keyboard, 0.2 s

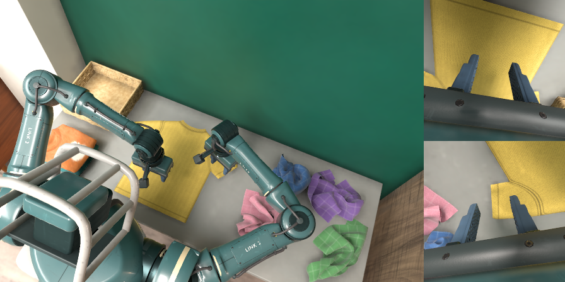R 75 1037 479, 0 100 -1, -71 1 71, 46. L -130 1014 433, -1 100 0, -92 -1 39, 47. Base. Camera 1911, 4 88 48, 100 -5 0

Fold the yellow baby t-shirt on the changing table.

R> d9 f9 w8 e4 x6 L> d27 f12 s32 x6
